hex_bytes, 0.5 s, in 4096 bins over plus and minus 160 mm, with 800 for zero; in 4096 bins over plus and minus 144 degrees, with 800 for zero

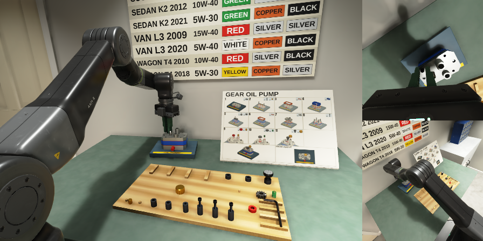R -78 314 927, -1 100 0, 78 1 -62, 15. Base. Camera 410, -1 28 96, 100 5 0

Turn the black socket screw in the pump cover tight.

8058017FB7FF8044AEDDB800800800
